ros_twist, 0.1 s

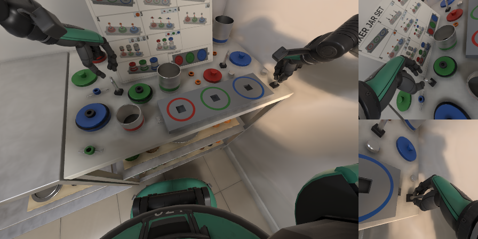R 493 -462 43, -7 -30 -95, 97 -22 0, 4, tips 15 36 124, 24 55 125, 6 56 125, -10 40 62, -21 39 57. L 525 159 98, 1 -1 -100, -82 57 -1, 24, tips 15 -28 124, 24 -67 126, 6 -66 125, -10 -40 66, -22 -39 60. Base. Camera 182 -11 352, 49 -10 -87, -14 -99 4

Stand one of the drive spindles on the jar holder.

right_twist: {linear: {x: 0.000, y: 0.000, z: 0.000}, angular: {x: 0.00, y: 0.00, z: 0.00}}
right_gripper: {position: 0.000}
right_thumb: {thumb_x: 0.000, thumb_y: 0.018, thumb_z: -0.010}
right_index: {index_x: 0.000, index_y: 0.000, index_z: 0.000}
right_middle: {middle_x: 0.001, middle_y: -0.010, middle_z: 0.000}
right_ring: {ring_x: 0.001, ring_y: -0.003, ring_z: -0.017}
right_little: {little_x: 0.000, little_y: 0.000, little_z: 0.000}
left_twist: {linear: {x: 0.000, y: 0.000, z: 0.000}, angular: {x: 0.00, y: 0.00, z: 0.00}}
left_gripper: {position: 0.023}
left_thumb: {thumb_x: 0.000, thumb_y: 0.000, thumb_z: 0.000}
left_index: {index_x: 0.000, index_y: 0.000, index_z: 0.000}
left_middle: {middle_x: 0.000, middle_y: 0.000, middle_z: 0.000}
left_ring: {ring_x: 0.000, ring_y: 0.000, ring_z: 0.000}
left_little: {little_x: 0.000, little_y: 0.000, little_z: 0.000}
cmd_vel: {linear: {x: 0.000, y: 0.000}, angular: {z: 0.00}}
